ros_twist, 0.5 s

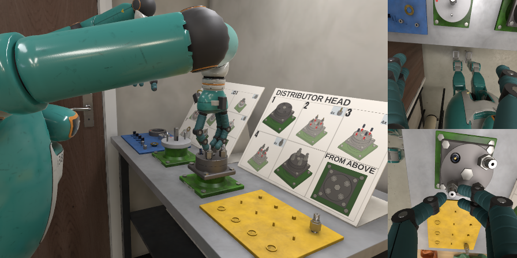R 518 -95 134, 0 1 -100, 99 14 0, 15, tips 0 -17 146, 12 15 146, -12 15 146. L 432 173 275, 0 0 -100, 0 -100 0, 126, tips 0 75 145, 12 -74 147, -12 -74 147. Base. Camera 109 -726 355, 48 85 -23, 87 -49 2

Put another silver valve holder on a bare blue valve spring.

right_twist: {linear: {x: 0.010, y: 0.004, z: 0.001}, angular: {x: 0.01, y: -0.01, z: 2.04}}
right_gripper: {position: 0.015}
right_thumb: {thumb_x: 0.000, thumb_y: 0.000, thumb_z: 0.000}
right_index: {index_x: 0.000, index_y: 0.000, index_z: 0.000}
right_middle: {middle_x: 0.000, middle_y: 0.000, middle_z: 0.000}
left_twist: {linear: {x: 0.000, y: 0.000, z: 0.000}, angular: {x: 0.00, y: 0.00, z: 0.00}}
left_gripper: {position: 0.126}
left_thumb: {thumb_x: 0.000, thumb_y: 0.000, thumb_z: 0.000}
left_index: {index_x: 0.000, index_y: 0.000, index_z: 0.000}
left_middle: {middle_x: 0.000, middle_y: 0.000, middle_z: 0.000}
cmd_vel: {linear: {x: 0.000, y: 0.000}, angular: {z: 0.000}}
